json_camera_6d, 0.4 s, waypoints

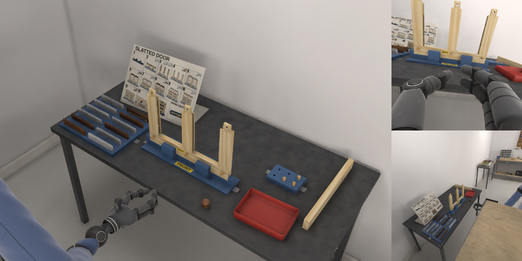R -180 247 1693, 62 -46 63, 78 33 -53, 16, tips 0 -20 177, 15 18 178, -15 18 178. Base. Camera 1331, 0 -77 -64
{"arm": {"position": [-0.180, 0.247, 1.693], "rotation": [-0.036, -0.824, -0.565, 0.782, 0.329, -0.530], "gripper": 0.016, "thumb": [0.000, -0.020, 0.177], "index": [0.015, 0.018, 0.178], "middle": [-0.015, 0.018, 0.178]}, "base": [0.000, 0.000, 0.000]}

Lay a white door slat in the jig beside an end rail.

{"arm": {"position": [-0.190, 0.215, 1.731], "rotation": [-0.293, -0.955, -0.051, 0.762, -0.201, -0.615], "gripper": 0.017, "thumb": [0.000, -0.021, 0.177], "index": [0.015, 0.019, 0.178], "middle": [-0.015, 0.019, 0.178]}, "base": [-0.001, 0.000, 0.000]}
